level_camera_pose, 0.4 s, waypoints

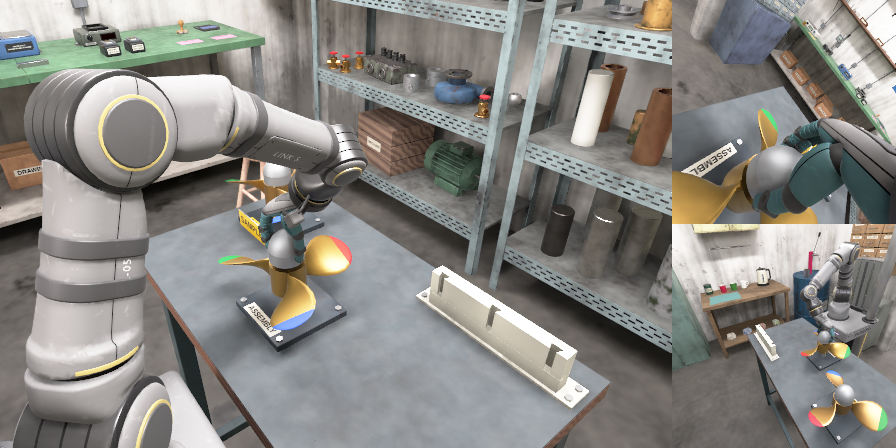R -87 454 647, 1 100 0, -76 0 66, 51, tips 13 7 105, 18 70 105, 3 70 105. Base. Camera 589, 0 53 85, 100 1 0
R478613412501600500424500566051t500500500i500500500m500500500 B500500500

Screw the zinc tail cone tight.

R479613411500600500503500600036t501524497i499485498m500492499
